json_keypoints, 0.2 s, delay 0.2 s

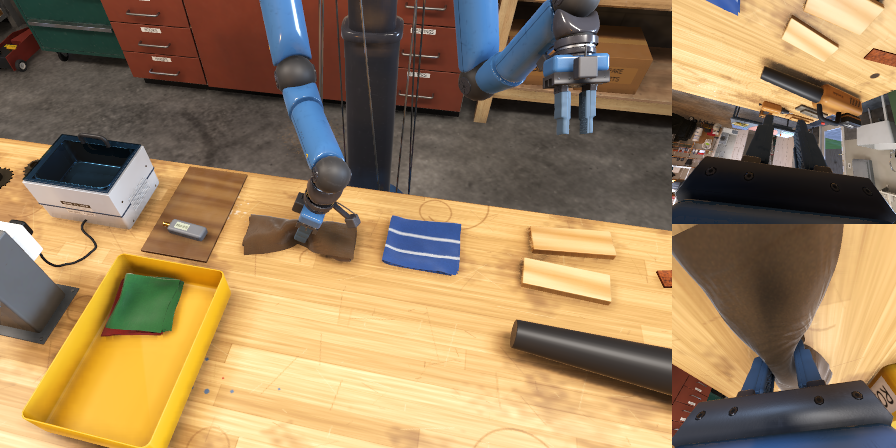R 512 -92 906, -4 -36 -93, 100 -10 -1, 29. L 461 423 1225, 70 12 -71, -17 98 0, 30. Camera 1181 131 1799, -61 -13 -78, -16 99 -4
{"right": {"points": [517.2, -48.7, 1018.0, 487.6, -89.4, 906.3, 536.4, -94.1, 905.9]}, "left": {"points": [377.7, 408.5, 1309.3, 457.1, 447.7, 1224.5, 465.8, 398.2, 1224.7]}}

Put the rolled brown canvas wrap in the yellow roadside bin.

{"right": {"points": [516.1, -48.2, 1031.3, 493.8, -89.8, 919.3, 531.2, -93.4, 919.6]}, "left": {"points": [377.9, 408.4, 1309.3, 457.3, 447.6, 1224.5, 466.0, 398.1, 1224.7]}}
